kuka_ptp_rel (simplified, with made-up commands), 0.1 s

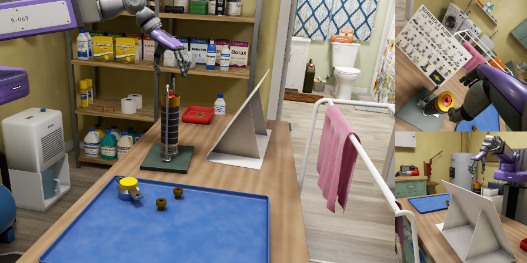R joints -22 101 33 -11 -66 19, 626 218 300, 0 0 -100, 100 8 0, 66, tips 15 7 122, 21 88 123, 4 88 123, -12 89 119, -28 89 104. Torso joints 705. Base. Camera 908 -838 503, -17 92 -34, 98 19 5

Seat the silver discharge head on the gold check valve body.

PTP_REL {A1 0.64, A2 0.04, A3 -1.0, A4 0.69, A5 0.16, A6 -1.22}
SET_thumb({thumb_x 0.0, thumb_y -1.0, thumb_z 0.0})
SET_middle({middle_x 0.0, middle_y 1.0, middle_z 0.0})
SET_ring({ring_x -0.5, ring_y 0.9, ring_z 0.0})
SET_little({little_x 0.0, little_y 0.9, little_z -0.5})
